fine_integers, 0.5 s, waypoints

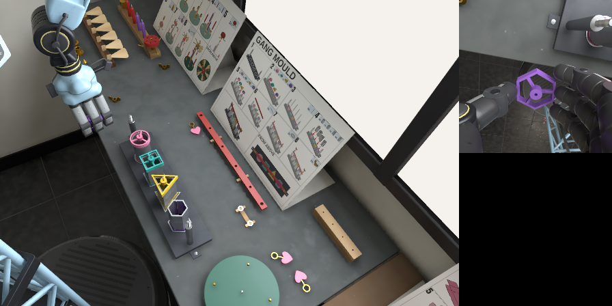R 381 -32 126, -1 -3 -100, -62 -79 3, 48, tips 0 -36 176, 30 31 178, 0 35 179, -30 32 178. Camera -172 -514 905, 57 9 -82, 23 -97 6
38103,-3190,12624,29380,-10132,37,4804,0,-3619,17641,3034,3090,17813,0,3515,17867,-3034,3165,17781

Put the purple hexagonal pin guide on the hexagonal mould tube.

29577,-12124,14910,23461,-20290,-308,3266,0,-3399,17585,3034,3032,17818,0,3214,17827,-3034,3148,17770
